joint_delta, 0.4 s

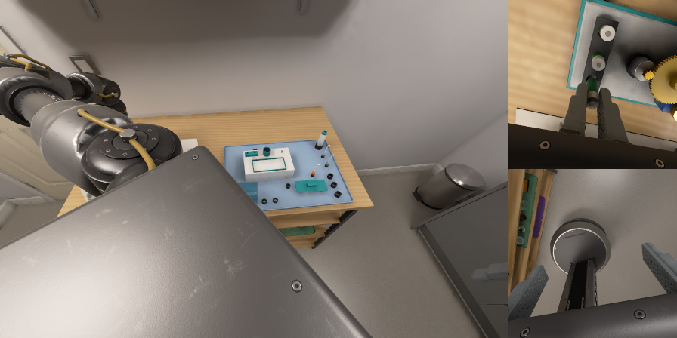R joints 125 33 -105 130 -74 25 -173, 408 -205 343, 0 0 -100, 0 -100 0, 110. L joints 80 114 -118 73 -55 14 -69, 44 797 84, 0 0 -100, 85 -52 0, 13. Torso joints 848. Base. Head 52 54. Camera 96 59 684, 37 46 -81, 78 -62 0

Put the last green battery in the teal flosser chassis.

R496499498501501495501500 L521498485493498494494492 T503 B500500500 E499500
